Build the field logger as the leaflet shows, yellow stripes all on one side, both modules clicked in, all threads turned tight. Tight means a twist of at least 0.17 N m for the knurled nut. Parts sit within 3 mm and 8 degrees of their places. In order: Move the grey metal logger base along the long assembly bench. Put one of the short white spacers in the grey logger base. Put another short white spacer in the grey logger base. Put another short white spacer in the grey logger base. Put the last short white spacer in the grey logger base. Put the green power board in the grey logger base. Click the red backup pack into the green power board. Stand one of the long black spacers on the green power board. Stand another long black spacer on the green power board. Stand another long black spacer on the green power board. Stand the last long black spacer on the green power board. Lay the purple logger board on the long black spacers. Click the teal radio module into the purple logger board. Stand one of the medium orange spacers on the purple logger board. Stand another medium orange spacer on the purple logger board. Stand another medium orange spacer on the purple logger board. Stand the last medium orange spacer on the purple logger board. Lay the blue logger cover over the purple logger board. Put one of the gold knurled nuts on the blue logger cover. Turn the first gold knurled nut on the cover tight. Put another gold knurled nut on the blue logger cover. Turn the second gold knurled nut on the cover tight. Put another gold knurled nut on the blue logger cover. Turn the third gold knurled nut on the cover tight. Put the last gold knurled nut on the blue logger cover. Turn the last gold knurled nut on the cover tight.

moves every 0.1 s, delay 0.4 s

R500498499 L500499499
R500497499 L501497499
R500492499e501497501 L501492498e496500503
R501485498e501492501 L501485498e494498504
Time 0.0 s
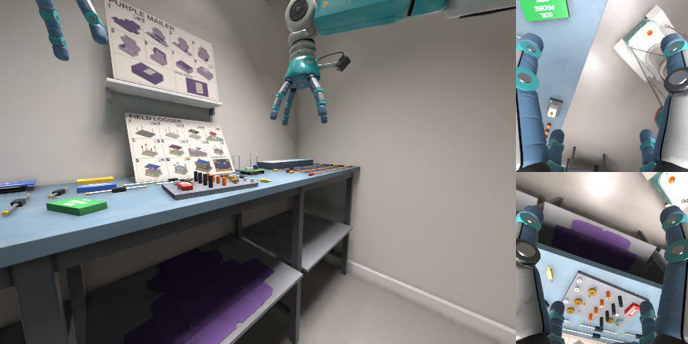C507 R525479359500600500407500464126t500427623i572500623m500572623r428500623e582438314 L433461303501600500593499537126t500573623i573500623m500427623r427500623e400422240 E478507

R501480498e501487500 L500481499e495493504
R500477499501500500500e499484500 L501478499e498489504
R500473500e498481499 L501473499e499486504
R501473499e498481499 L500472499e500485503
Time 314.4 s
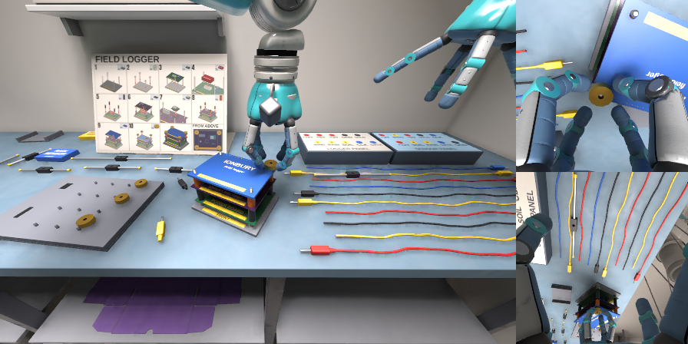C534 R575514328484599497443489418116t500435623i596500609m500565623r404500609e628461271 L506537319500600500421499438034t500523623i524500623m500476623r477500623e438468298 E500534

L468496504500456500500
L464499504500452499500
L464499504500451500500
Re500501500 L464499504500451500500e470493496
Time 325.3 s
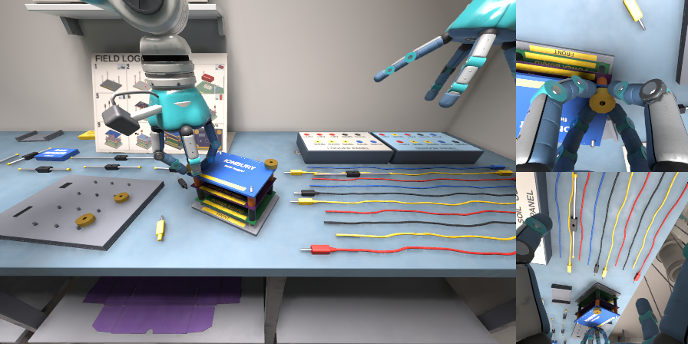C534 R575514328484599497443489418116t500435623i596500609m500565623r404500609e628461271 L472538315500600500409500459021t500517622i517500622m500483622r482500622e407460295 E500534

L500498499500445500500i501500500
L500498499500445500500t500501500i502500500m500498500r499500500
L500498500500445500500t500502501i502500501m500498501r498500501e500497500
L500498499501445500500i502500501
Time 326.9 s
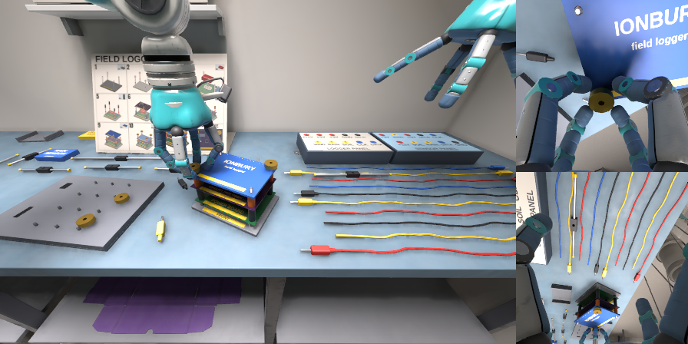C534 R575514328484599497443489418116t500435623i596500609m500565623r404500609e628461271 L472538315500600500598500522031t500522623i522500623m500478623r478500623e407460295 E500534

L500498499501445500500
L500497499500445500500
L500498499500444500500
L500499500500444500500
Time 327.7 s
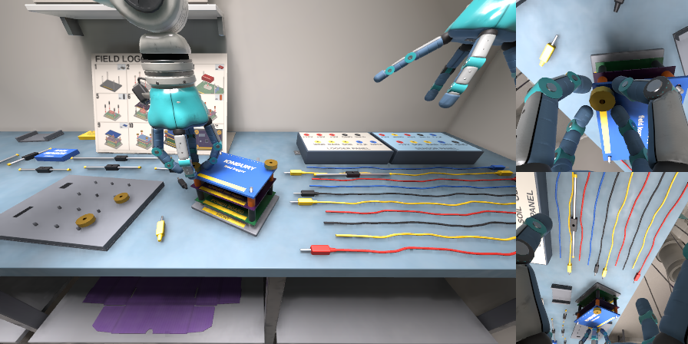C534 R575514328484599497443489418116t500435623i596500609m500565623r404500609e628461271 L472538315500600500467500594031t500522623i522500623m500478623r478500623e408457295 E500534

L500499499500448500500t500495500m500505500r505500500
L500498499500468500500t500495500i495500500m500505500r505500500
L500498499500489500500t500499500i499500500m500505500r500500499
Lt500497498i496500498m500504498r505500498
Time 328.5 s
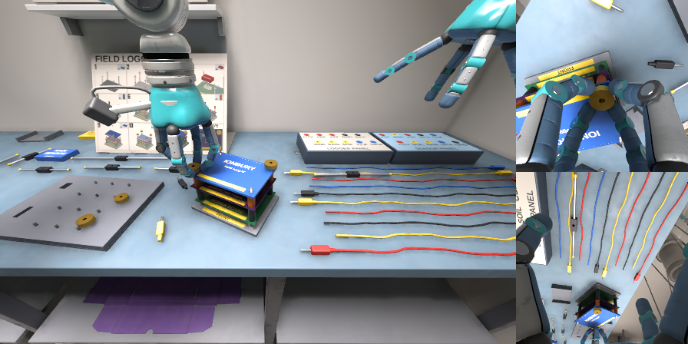C534 R575514328484599497443489418116t500435623i596500609m500565623r404500609e628461271 L472538315500600500400500500022t500518624i518500624m500483624r482500624e409455295 E500534

L500498499500554500500t500491496
L500498499500556500500
L500498499500555500500
L500498499500555500500
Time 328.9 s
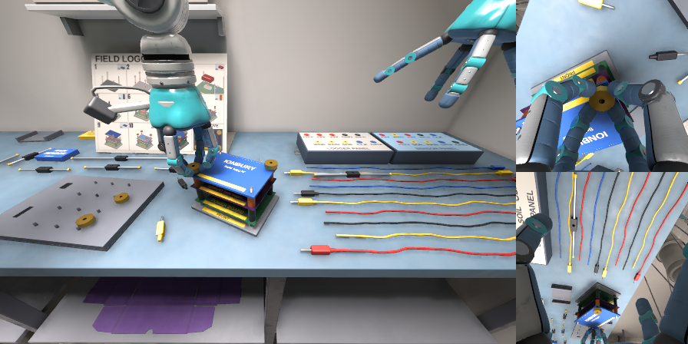C534 R575514328484599497443489418116t500435623i596500609m500565623r404500609e628461271 L472538315500600500403500524019t500517623i517500622m500484623r484500623e409455295 E500534

L500498499500555500500
L500498499500555500500
L500498499500556500500e500500500
L500498499500556500500
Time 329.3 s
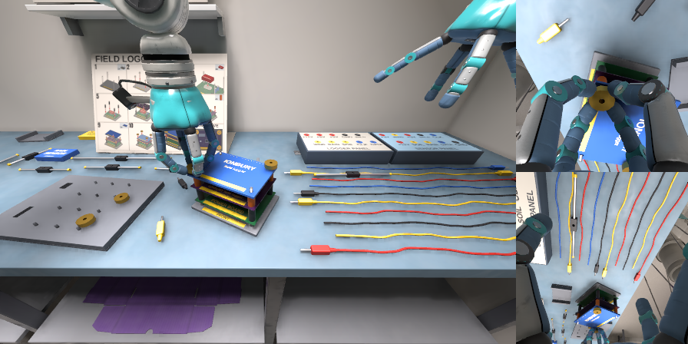C534 R575514328484599497443489418116t500435623i596500609m500565623r404500609e628461271 L472538315500600500453500588019t500517623i517500622m500484623r484500623e408457295 E500534

L500498500500556500500
L500498500500555500500
L500498500500555500500
L501498500500555500500t500490495i485500493m500515492r516500492
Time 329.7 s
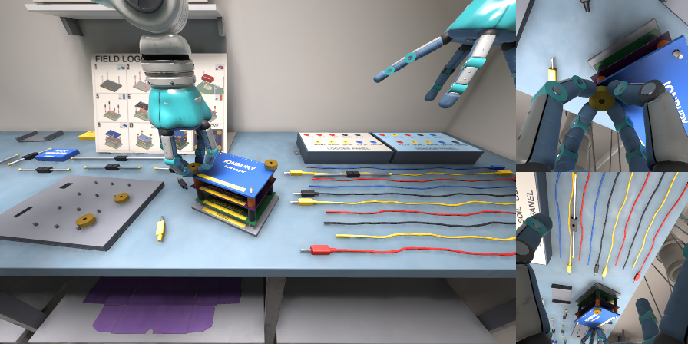C534 R575514328484599497443489418116t500435623i596500609m500565623r404500609e628461271 L472538315500600500535500594019t500517623i517500622m500484623r484500623e408458295 E500534

L501498500500556500500t500491496i487500494m500513493r514500493
L501498499500556500500t500490495i486500493m500515492r516500492e500499500
L501498499500556500500t500489495i484500492m500517491r518500491
L501498499500555500500t500487493i482500490m500518489r520500489
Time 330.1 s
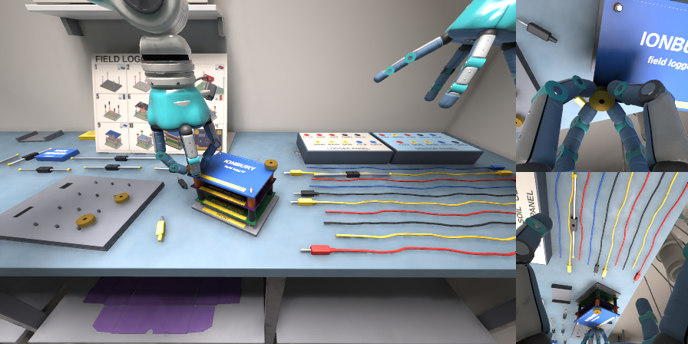C534 R575514328484599497443489418116t500435623i596500609m500565623r404500609e628461271 L472538315500600500593500537019t500517623i517500622m500484623r484500623e407459295 E500534

L501498499499555500500t500489495i484500492m500517491r518500491
L501498499499556500500t500488494i482500491m500518490r519500490
L501498499500556500500
L501498499500556500500r520500489
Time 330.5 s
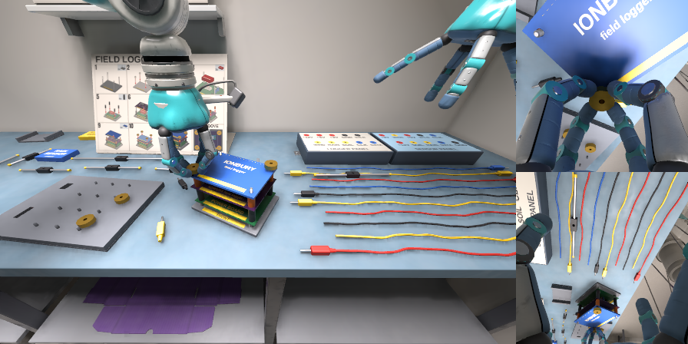C534 R575515328484599497443489418116t500435623i596500609m500565623r404500609e628461271 L472538315500600500589500455019t500516623i516500622m500484623r484500623e407460295 E500534

L501498499500556500500m499518490e501497500
L501498499500555500500t500489495i485500492m499515492r517500491
L501498499499555500500t500488494i483500491m499517491r519500490
L501498499499556500500t500490495i487500493m499514493r515500492
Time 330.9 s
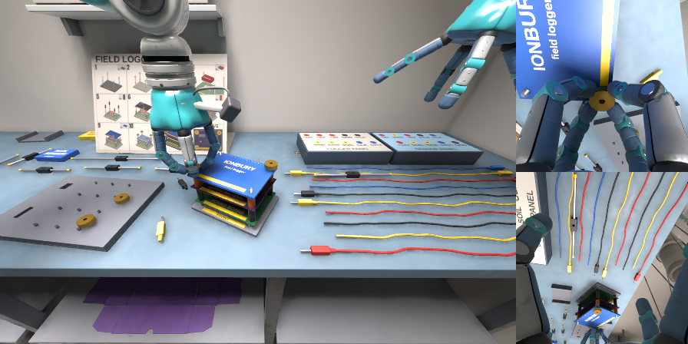C534 R575515328484599497443489418116t500435623i596500609m500565623r404500609e628461271 L472538315500600500526500403019t500516623i516500622m500484622r484500623e407461295 E500534

L501498498500555500500t500497499i495500498m500505498r505500498
L501498498500552500500t500501500i501500500m500499500r499500500
L501498499500532500500t500502500i502500500m500498500r498500500
L500498499500507500500t500503500i503500500m500497500r497500500
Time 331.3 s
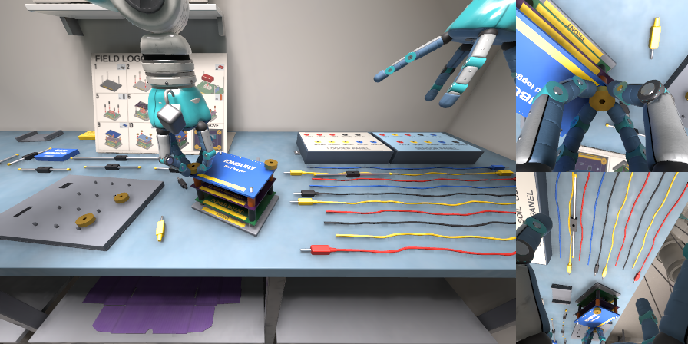C534 R575514328484599497443489418116t500435623i596500609m500565623r404500609e628461271 L472538315500600500445500416019t500517623i516500622m500484622r484500623e407460295 E500534

L500498499500478500500t500503500i503500500m500496500r497500500
L500499499500456500500e501496500
L500499499500447500500i502500500r497500500
L500499499500445500500i502500500m500498500
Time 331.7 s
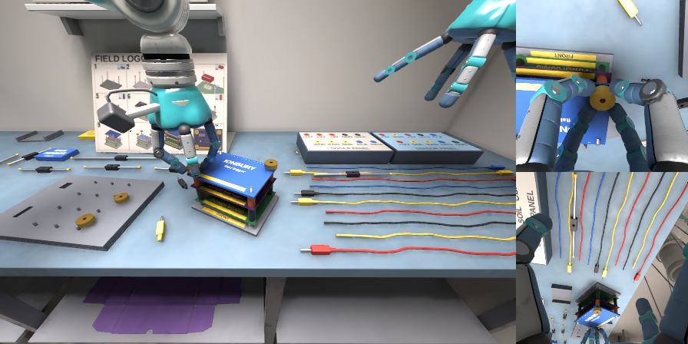C534 R575514328484599497443489418116t500435623i596500609m500565623r404500609e628461271 L472538315500600500408500461023t500519623i518500623m500482623r482500623e406461295 E500534

L499499499500445500500t500501500
L499499499501445500500
L500498499501444500500i501500500m500499500
L500498499500444500500
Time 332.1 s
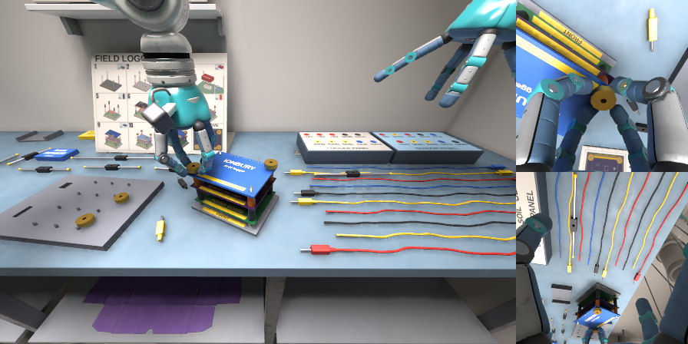C534 R575514328484599497443489418116t500435623i596500609m500565623r404500609e628461271 L472537315500600500450500413029t500522623i521500623m500479623r479500623e407460295 E500534

L500499499500445500500e501496500
L500499499500445500500
L500498499501445500500
L500499499501445500500
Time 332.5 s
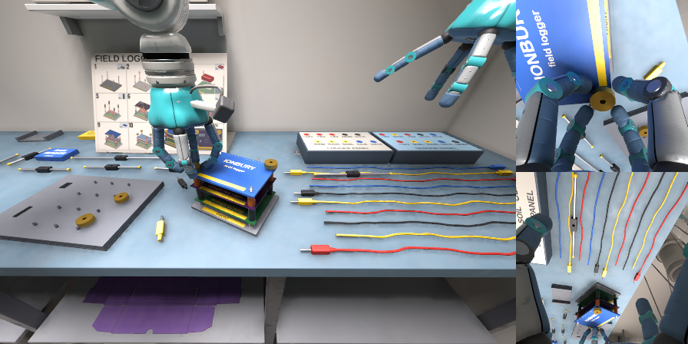C534 R575514328484599497443489418116t500435623i596500609m500565623r404500609e628461271 L472537315500600500532500405031t500522623i522500623m500478623r478500623e407460295 E500534

L500499499500445500500
L500499499500444500500
L500498499501444500500e501496500
L500498499501445500500
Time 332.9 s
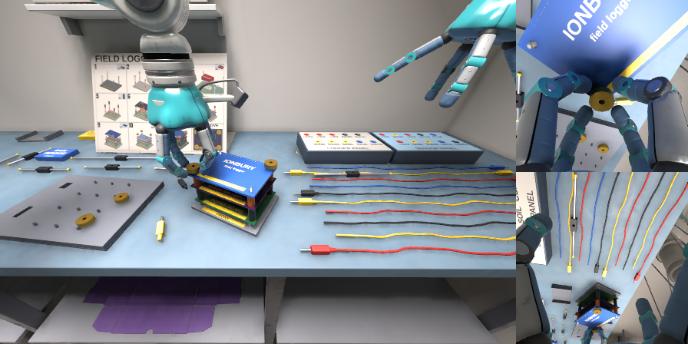C534 R575514328484599497443489418116t500435623i596500609m500565623r404500609e628461271 L472538315500600500592500460031t500522623i522500623m500478623r478500623e407459295 E500534

L500498499500445500500
L500499499500445500500
L500499499501444500500e501497500
L500499499501444500500
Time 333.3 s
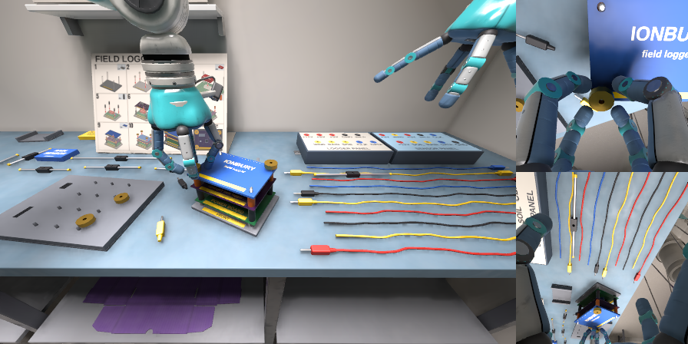C534 R575514328484599497443489418116t500435623i596500609m500565623r404500609e628461271 L472538315500600500591500542031t500522623i522500623m500478623r478500623e407459295 E500534

L500498499500445500500
L500499499500445500500e502495500
L500499499500444500500
L500498499500444500500
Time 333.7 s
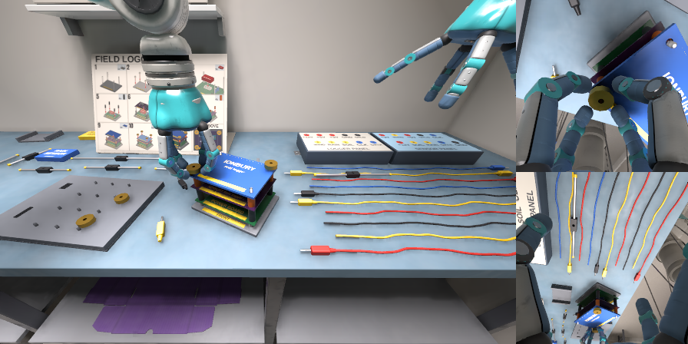C534 R575514328484599497443489418116t500435623i596500609m500565623r404500609e628461271 L472538315500600500529500596031t500522623i522500623m500478623r478500623e408458295 E500534

L499498499500445500500
L499499500500445500500t500495500i496500500m500504500r505500500
L500499499500445500500t500494500i490500500m500510500
L501498499501448501500i493500500m500505500r506500500e502495500
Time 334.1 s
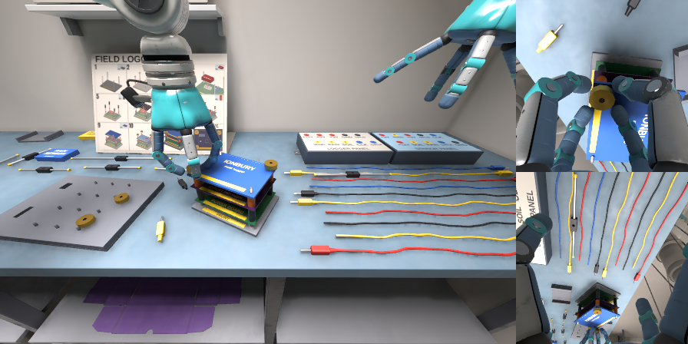C534 R575514328484599497443489418116t500435623i596500609m500565623r404500609e628461271 L472538315500600500448500585031t500522623i522500623m500478623r478500623e408457295 E500534

L500498499501468501500t500494500m500505500r506500500
L500499499500489500500t500498499m500502499r502500499
Lt500494497i491500496m500509496r508500496
Lt500490494i485500492m500515492r514500492
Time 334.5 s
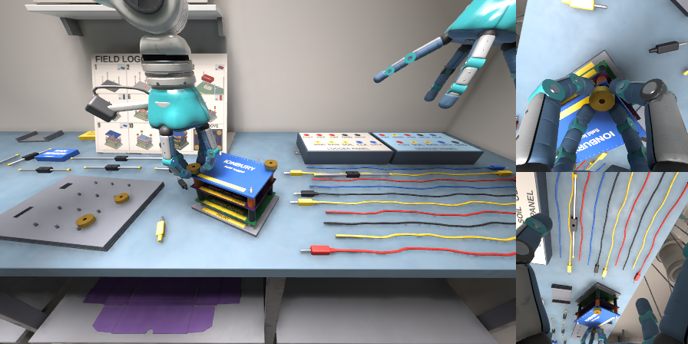C534 R575514328484599497443489418116t500435623i596500609m500565623r404500609e628461271 L472538315500600500402500519023t500518624i518500623m500482623r481500624e408456295 E500534

hold
hold
hold
hold
L500498499500523500500
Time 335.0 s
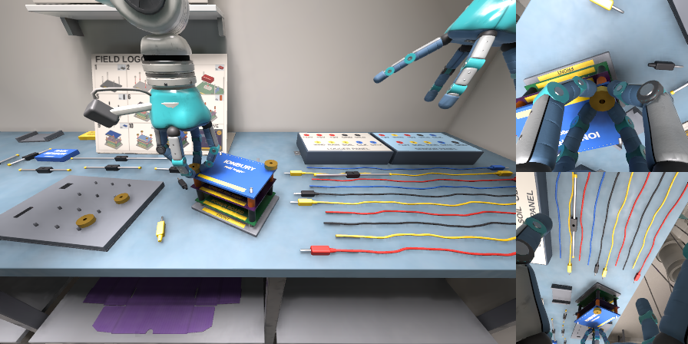C534 R575514328484599497443489418116t500435623i596500609m500565623r404500609e628461271 L472538315500600500400500500019t500516623i516500623m500484623r484500623e409455295 E500534

L500498499500547500500
L500498499500555500500
L500498499500555500500
L500498499500555500500e500500500
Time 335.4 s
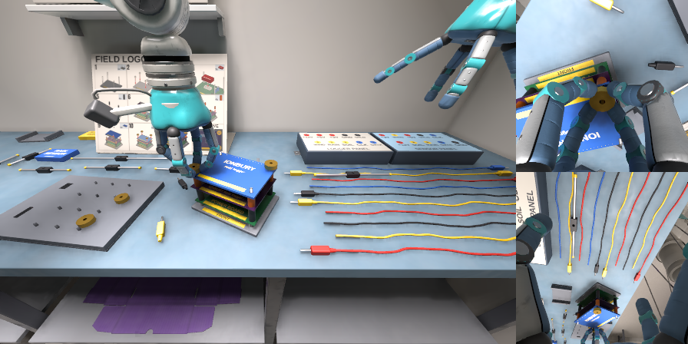C534 R575514328484599497443489418116t500435623i596500609m500565623r404500609e628461271 L472538315500600500400500500018t500516623i516500623m500484623r484500623e409456295 E500534

L501498499499555500500
L501498499499556500500
L500498499500556500500
L500498499500555499500t500490495i484500492m500515492r514500493
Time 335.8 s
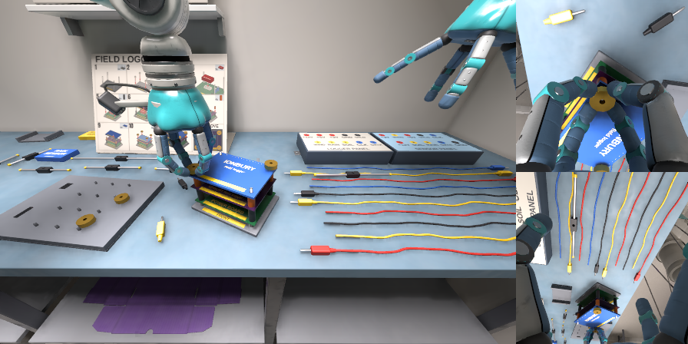C534 R575514328484599497443489418116t500435623i596500609m500565623r404500609e628461271 L472538315500600500428500569018t500516623i516500623m500484623r484500623e408457295 E500534

L501498499500555500500t500491495i486500493m500514493r512500494
L501498499500556500500
L501498499500556500500t500491496e500500500
L501498499500555500500t500490495i484500492m501516492r514500493
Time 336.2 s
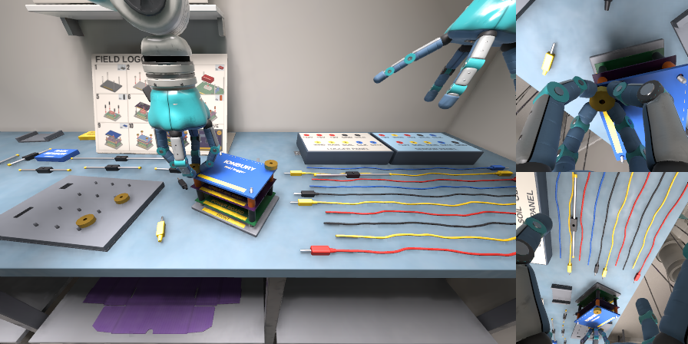C534 R575514328484599497443489418116t500435623i596500609m500565623r404500609e628461271 L472538315500600500504500600018t500516623i516500623m500484623r484500622e408458295 E500534

L501498499500555500500i485500493m501515493r513500494
L501498499499556500500i483500491m501517491r515500492
L501498499499556500500t500488494i481500490m501519490r517500491
L501498499500556500500t500489495i483499491m501517491r515499492
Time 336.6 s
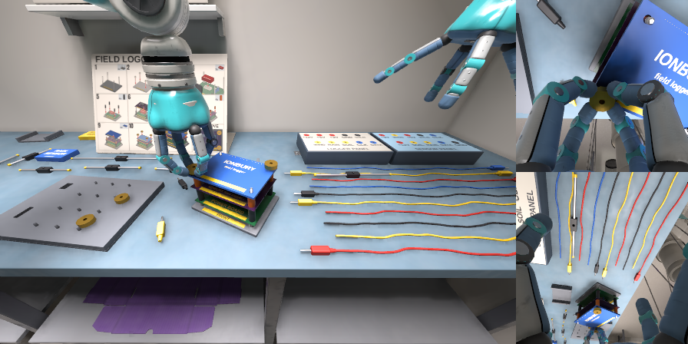C534 R575514328484599497443489418116t500435623i596500609m500565623r404500609e628461271 L472538315500600500577500564018t500516622i516500623m500484623r484500622e407459295 E500534

L500498499500555500500t500488494i482499490m501519490r517499491e500500500
L500498499499555500500i481499489m501520489r518499490
L500498499499556500500t500489494i484499491m501517491r515499492
L500498499500556500500t500491496i487499493m501514493r512499494
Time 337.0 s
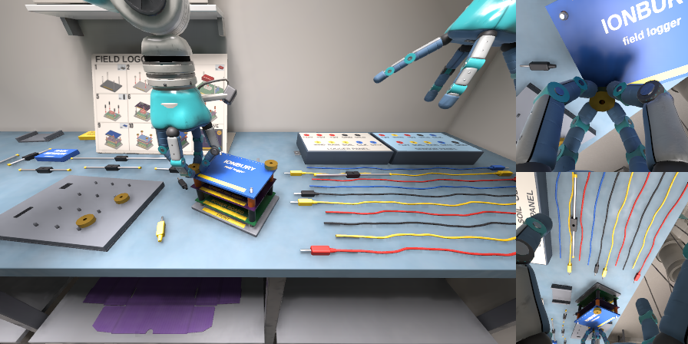C534 R575514328484599497443489418116t500435623i596500609m500565623r404500609e628461271 L472538315500600500599500485018t500516622i515500623m500484623r484500623e407460295 E500534

L500498499500555500500i487499493m501514493r512499494
L501498499500555500500i487499493m501514493r512499494e500500500
L501498499500555500500i486499493m501514493r512499494
L500498499500556500500
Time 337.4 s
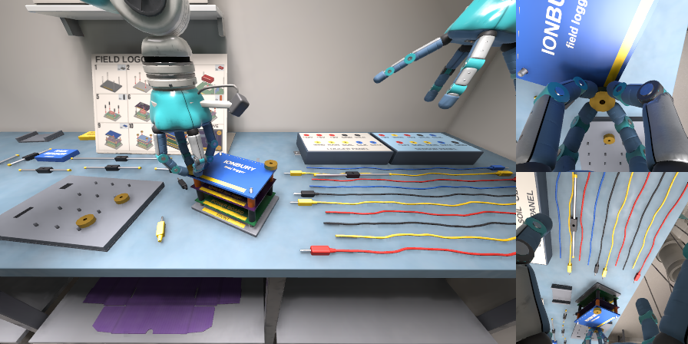C534 R575514328484599497443489418116t500435623i596500609m500565623r404500609e628461271 L472538315500600500554500416018t500516623i515500623m500484623r484500623e407461295 E500534

L500498499499556500500t500493496i489499495m501511495r511499495
L500498499499555500500t500497499i496500499m500504499r504500499
L500498499500552500500t500501500i501500500m500499500r499500500e501497500
L500498499500532500500t500502500i502500500m500498500r498500500
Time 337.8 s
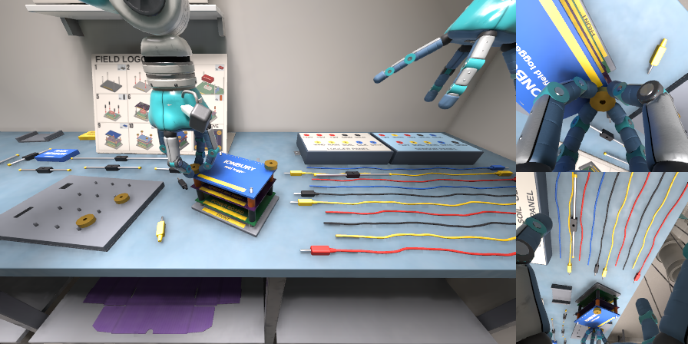C534 R575514328484599497443489418116t500435623i596500609m500565623r404500609e628461271 L472538315500600500474500403018t500516623i515500623m500484623r484500623e407461295 E500534

L500498499500507500500t500503500i503500500m500497500r497500500
L500499499500478500500t500504500i504500500m500496500r496500500
L500499499501456500500t500504500i504500500m500495500r496500500
L500499499501447500500i504500500
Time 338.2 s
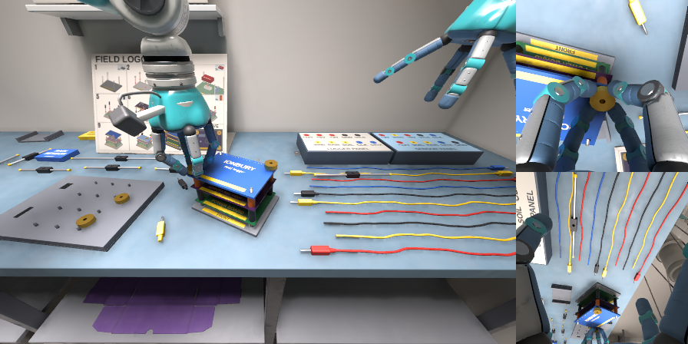C534 R575514328484599497443489418116t500435623i596500609m500565623r404500609e628461271 L472538315500600500411500454020t500517623i516500623m500484623r483500623e407461295 E500534

L500498499500445500500
L500499499500445500500
L500499499500445500500e501496500
L500499499500444500500
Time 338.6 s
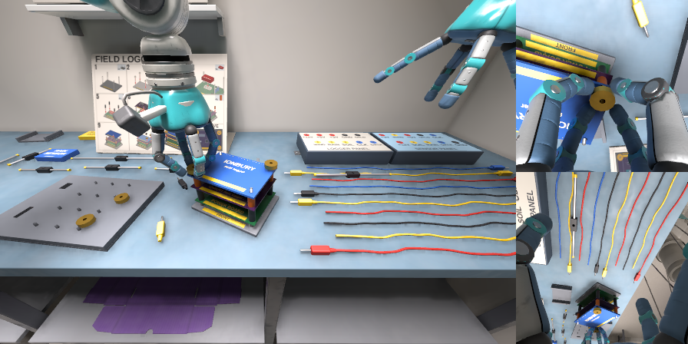C534 R575514328484599497443489418116t500435623i596500609m500565623r404500609e628461271 L472538315500600500426500433028t500521623i520500623m500480623r479500623e407461295 E500534

L500498499501444500500
L500499499501444500500
L499499499500445500500
L500499499500445500500
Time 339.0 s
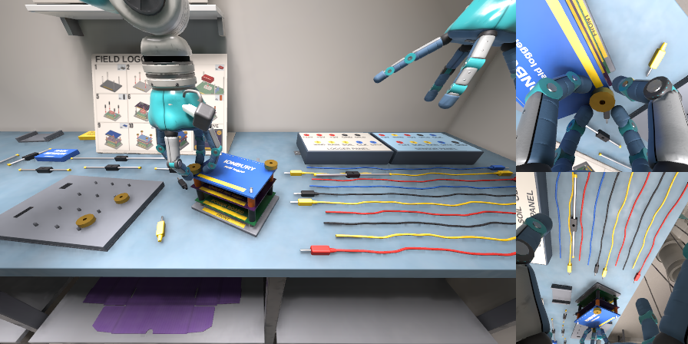C534 R575514328484599497443489418116t500435623i596500609m500565623r404500609e628461271 L472538315500600500500500400032t500523623i522500623m500478623r478500623e407461295 E500534

L500498499500444500500e501497500
L500498499501445500500
L500499499501445500500
L500499499500445500500
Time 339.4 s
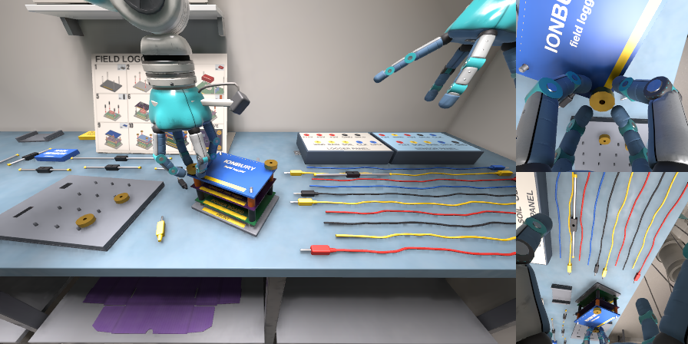C534 R575514328484599497443489418116t500435623i596500609m500565623r404500609e628461271 L472538315500600500575500433032t500523623i523500623m500477623r478500623e407460295 E500534

L500498499500444500500e501497500
L500498499501444500500
L500498499501445500500
L500499500500445500500
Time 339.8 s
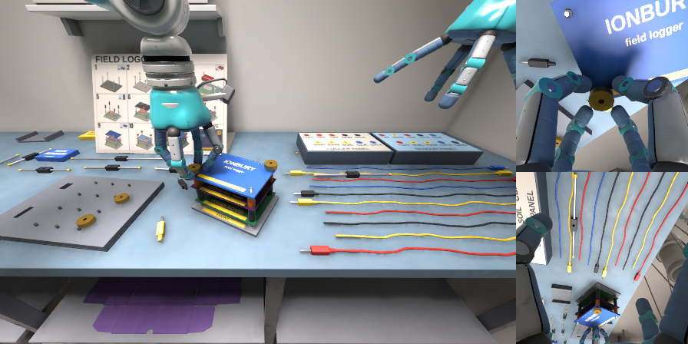C534 R575514328484599497443489418116t500435623i596500609m500565623r404500609e628461271 L472538315500600500599500511032t500523623i523500623m500477623r478500623e407460295 E500534

L500499500500445500500e501497500
L500499499500445500500
L500498498501444500500
L500499498501444500500
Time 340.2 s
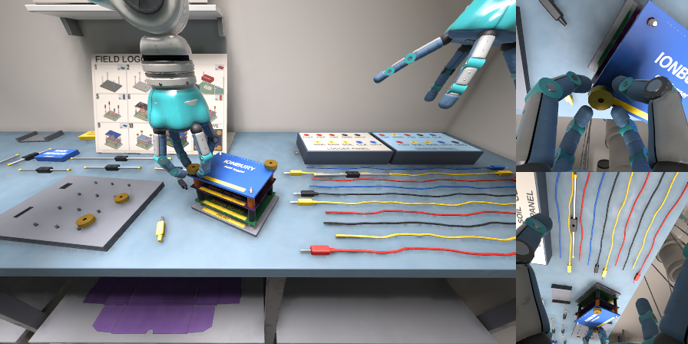C534 R575514328484599497443489418116t500435623i596500609m500565623r404500609e628461271 L472538315500600500557500582032t500523623i523500623m500477623r478500623e407459295 E500534

L500499499500445500500e502495500
L500499500500445500500
L500498500500445500500t500495500i495500500m500504500r504500500
L500498499500445500500m500505500r505500500
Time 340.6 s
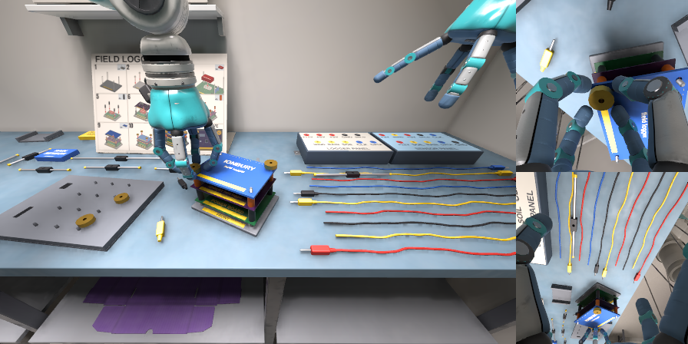C534 R575514328484599497443489418116t500435623i596500609m500565623r404500609e628461271 L472538315500600500477500597032t500523623i523500623m500477623r478500623e408458295 E500534

L500498499500448500500t500495500i495500500m500505500
L500499499500467500500t500495500i494500500m500505500r505500500
Lt500499500i494500500m500505500r505500500
Lt500498499i498500499m500501499r501500499
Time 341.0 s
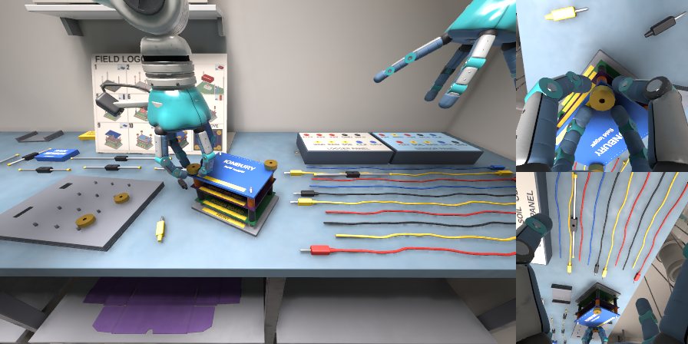C534 R575514328484599497443489418116t500435623i596500609m500565623r404500609e628461271 L472538315500600500412500548031t500522623i522500623m500478623r478500623e408456295 E500534

Lt500493496i491500495m500508496r508500496
L500499499500504500500t500488494i484500491m500515492r515500492
L500499499500523500500t500485492i479500488m500520489r520500489
L500498499500544500500t500486493i480500489
